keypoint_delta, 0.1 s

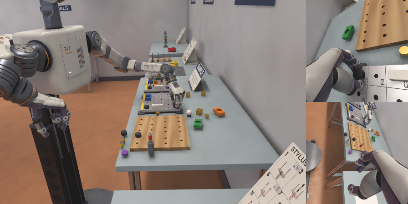R -321 334 621, 0 100 1, 55 -1 84, 39, tips 15 20 124, 24 74 126, 6 74 125, -10 40 66, -22 39 59. L 106 567 1281, 1 100 -1, -47 1 88, 22, tips 15 -29 123, 24 -66 125, 6 -65 124, -10 -43 56, -22 -42 51. Base. Camera 589, -2 39 92, 100 5 0

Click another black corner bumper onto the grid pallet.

R503500500499500501499500501t500500500i499500500m500501500r500500500l500500500 L501514500505500487491501513t503472489i498514496m500513495r500500500l501501501 B500500500
